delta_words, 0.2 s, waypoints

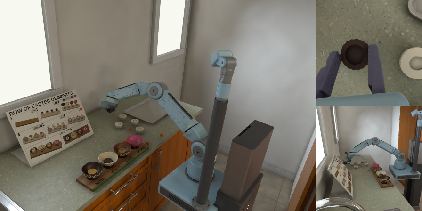R -259 810 1577, -9 76 64, 99 1 12, 43. Base. Camera 884, 3 43 90, 100 -7 0

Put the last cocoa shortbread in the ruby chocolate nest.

R right 16 up 7 near 45 cw 9 close 2 B500500500
